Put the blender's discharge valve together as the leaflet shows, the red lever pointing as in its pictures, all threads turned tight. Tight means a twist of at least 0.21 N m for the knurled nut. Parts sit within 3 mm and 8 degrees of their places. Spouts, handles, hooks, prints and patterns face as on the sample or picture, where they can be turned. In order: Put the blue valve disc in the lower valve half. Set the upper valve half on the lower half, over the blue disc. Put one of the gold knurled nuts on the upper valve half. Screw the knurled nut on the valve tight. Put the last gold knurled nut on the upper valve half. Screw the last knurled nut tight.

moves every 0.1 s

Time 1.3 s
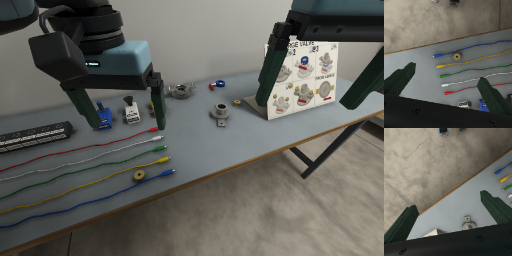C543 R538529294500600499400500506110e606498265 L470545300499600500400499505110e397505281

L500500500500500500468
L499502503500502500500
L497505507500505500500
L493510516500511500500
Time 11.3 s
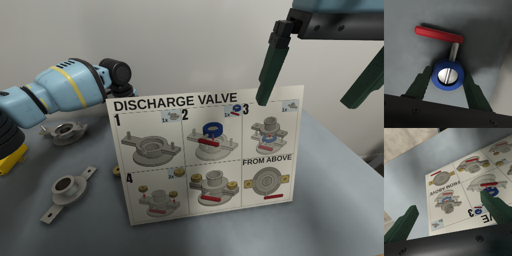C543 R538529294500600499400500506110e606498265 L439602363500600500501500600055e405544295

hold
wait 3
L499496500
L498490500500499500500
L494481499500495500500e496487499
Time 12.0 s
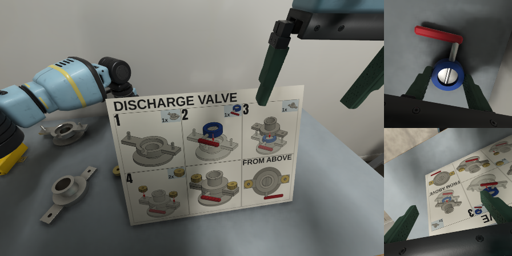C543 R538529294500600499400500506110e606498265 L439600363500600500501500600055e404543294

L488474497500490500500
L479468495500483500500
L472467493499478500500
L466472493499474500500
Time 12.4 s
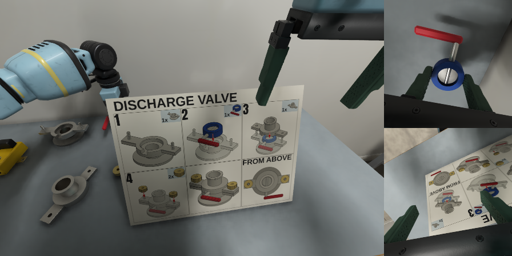C543 R538529294500600499400500506110e606498265 L431587361500600500477500597055e398537292

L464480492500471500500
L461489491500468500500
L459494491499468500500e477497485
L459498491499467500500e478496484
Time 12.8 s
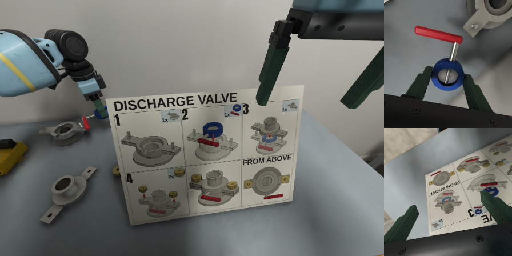C543 R538529294500600499400500506110e606498265 L414581358500600500437500577055e388534286

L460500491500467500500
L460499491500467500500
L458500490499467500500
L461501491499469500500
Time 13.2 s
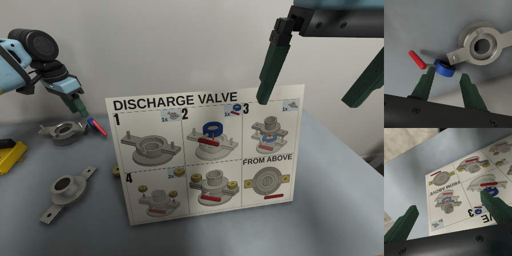C543 R538529294500600499400500506110e606498265 L397581353500600500408500538045e380534279

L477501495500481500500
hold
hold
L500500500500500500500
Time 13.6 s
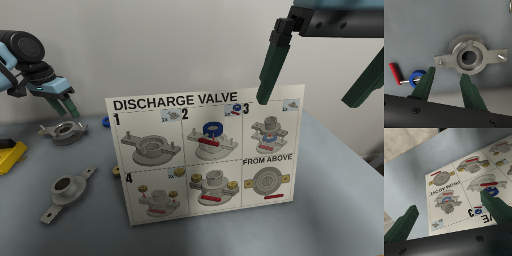C543 R538529294500600499400500506110e606498265 L391581352500600500402500522045e377535277

L500500500
L503501501500499500500
L509502502500498500500
L517503504500495500500
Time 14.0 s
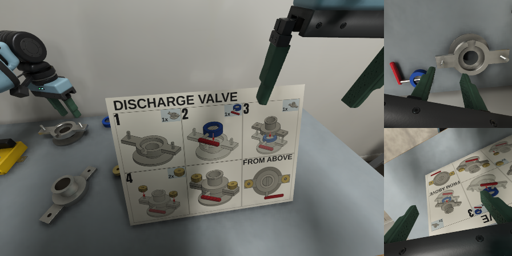C543 R538529294500600499400500506110e606498265 L392581352500600500402500520045e378535277

L526504506500492500500
L534507508500490500500
L541509510499488500500
L545509511499487500500
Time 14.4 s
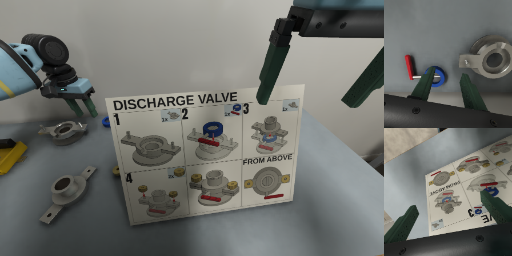C543 R538529294500600499400500506110e606498265 L406584356500600500400500506045e384536282

L545508511500487500500e525501519
L540508509500488500500e522499514
L533506508500490500500
L524504506500493500500
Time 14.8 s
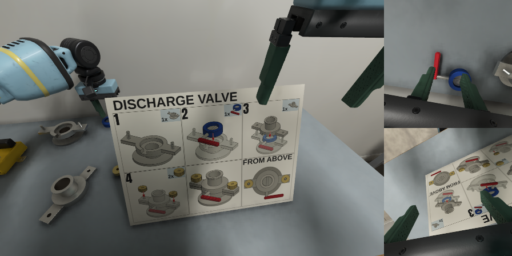C543 R538528294500600499400500506110e606498265 L423587360500600500401500488045e394536289

L515503504500496500500
L507502502500498500500
hold
hold
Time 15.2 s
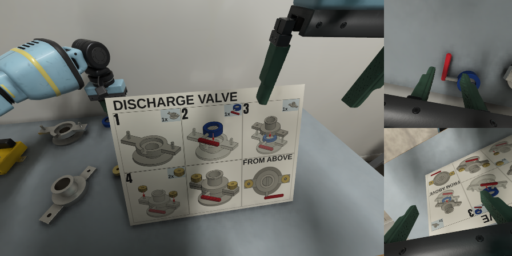C543 R538528294500600499400500506110e606498265 L427588361500600500401500484045e397537291

L500503500
L501507500500499499500
L501514501
L500519501
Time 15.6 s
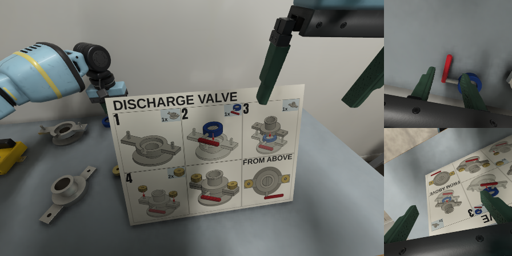C543 R538528294500600499400500506110e606498265 L428591361500600500401500483045e397538291

L500523501
L500523501
L501519501
L500514500
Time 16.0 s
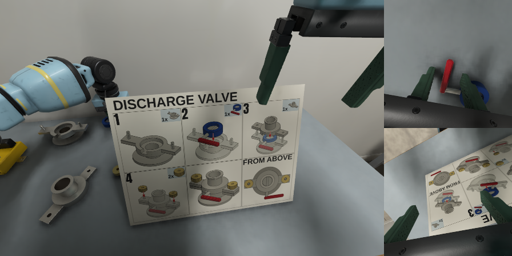C543 R538528294500600499400500506110e606498265 L428600362500600500401500483045e397543291

L500509500
L500505500
L500502500
hold
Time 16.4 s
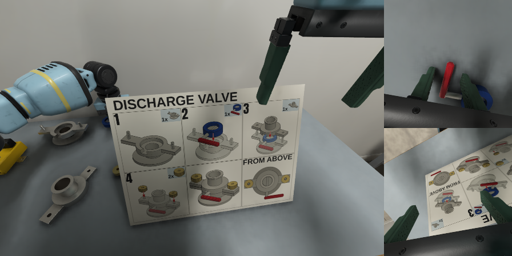C543 R538528294500600499400500506110e606498265 L428603362500600500401500483045e397544291

L500500500500500500460
L500500500500500500460
L500500500500500500460
L500500500500500500472
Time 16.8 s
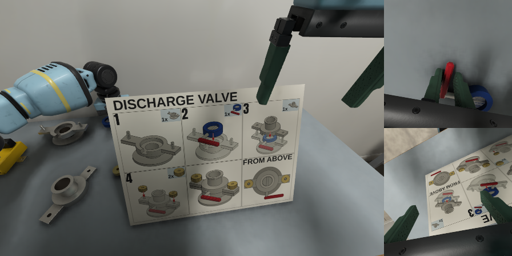C543 R538528294500600499400500506110e606498265 L428603362500600500401500483014e397544291

hold
hold
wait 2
L500495500
L500490500e499492499
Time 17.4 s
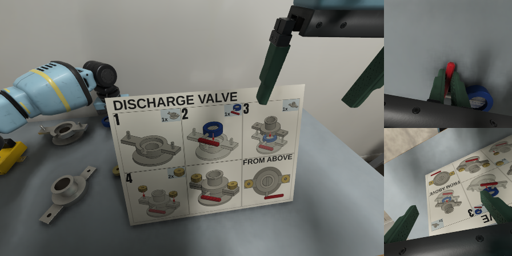C543 R538528294500600499400500506110e606498265 L428602361501600500401501483011e397544291

L500483498e497488498
L499476495
L498469489500502500500
L496466481500504500500
